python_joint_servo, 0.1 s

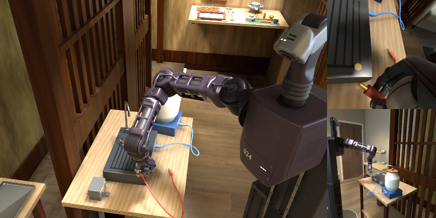R joints 49 73 -85 107 -109 81 24, 316 -361 111, 30 2 -95, -91 -28 -29, 9, tips 12 29 104, 20 51 105, 5 50 105, -9 36 47, -18 35 42. Torso joints 830. Base. Camera 617 392 980, -38 -73 -57, -89 45 2
arm.servo_j([0.855, 1.268, -1.491, 1.875, -1.901, 1.417, 0.413])
arm.gripper.move(0.009)
arm.move_thumb(0.012, 0.029, 0.104)
arm.move_index(0.020, 0.051, 0.105)
arm.move_middle(0.005, 0.050, 0.105)
arm.move_ring(-0.009, 0.036, 0.047)
arm.move_little(-0.018, 0.035, 0.042)
torso.move(0.830)
base.move(0.000, 0.000, 0.000)

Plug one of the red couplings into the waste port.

arm.servo_j([0.955, 1.212, -1.566, 1.796, -1.916, 1.410, 0.239])
arm.gripper.move(0.000)
arm.move_thumb(0.014, 0.043, 0.099)
arm.move_index(0.019, 0.043, 0.103)
arm.move_middle(0.005, 0.043, 0.102)
arm.move_ring(-0.009, 0.036, 0.046)
arm.move_little(-0.018, 0.034, 0.043)
